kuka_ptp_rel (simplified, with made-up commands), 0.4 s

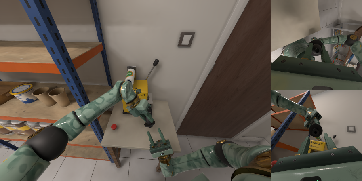R joints 24 41 -86 85 -74 -132 -29, 348 -212 174, 63 16 76, -26 -88 40, 48. L joints 76 -10 -72 67 -117 97 -11, 395 -197 236, -40 -46 -80, -65 -47 59, 27. Torso joints 299. Base. Head -22 38. Camera 162 -32 647, 73 -29 -62, -37 -93 0

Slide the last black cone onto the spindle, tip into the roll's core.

R: PTP_REL {A1 0.68, A2 0.13, A3 -0.45, A4 0.84, A5 -0.13, A6 0.75, A7 -1.13}
L: PTP_REL {A1 -0.11, A2 0.09, A3 -0.03, A4 0.26, A5 -0.05, A6 -0.07, A7 0.17}
L: GRIP(0.0)
